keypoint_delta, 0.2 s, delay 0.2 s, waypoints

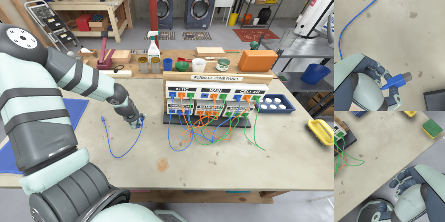R 496 331 102, -78 57 24, 62 72 30, 20, tips 14 17 90, 14 62 92, 5 37 62, -8 34 56. L -117 548 420, 58 62 53, 59 -76 26, 3, tips 13 -27 91, 15 -48 92, 5 -38 53, -8 -36 47. Base. Head 31 49. Camera 679, 0 75 66, 100 0 0

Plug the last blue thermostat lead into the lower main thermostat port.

R499499499503505503498498501t500500500i500500500m500500499r500500499 L466512523551424485570424489t504483490i504516489m500500500r500501501 B500500499 E499500
